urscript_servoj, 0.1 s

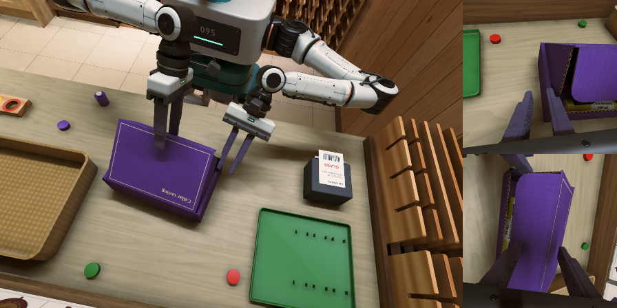R joints 119 7 -90 87 -88 91 -11, 502 30 1033, 46 0 -89, 89 1 46, 65. L joints 95 63 -81 135 -118 76 81, 487 189 948, 68 -15 -72, 0 -98 21, 25. Torso joints 250. Base. Camera 770 248 1555, -47 -9 -88, -32 94 8
servoj([2.0776, 0.1234, -1.5663, 1.5099, -1.5405, 1.5861, -0.1916]) # right
rq_move(125) # right
servoj([1.6574, 1.0937, -1.4212, 2.3588, -2.0548, 1.3232, 1.4100]) # left
rq_move(205) # left
set_torso([0.250])
set_base([0.000, 0.000, 0.0000])

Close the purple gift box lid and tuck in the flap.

servoj([2.0466, 0.1328, -1.5890, 1.5459, -1.5697, 1.5547, -0.1608]) # right
servoj([1.6530, 1.0861, -1.4289, 2.3520, -2.0551, 1.3275, 1.4072]) # left
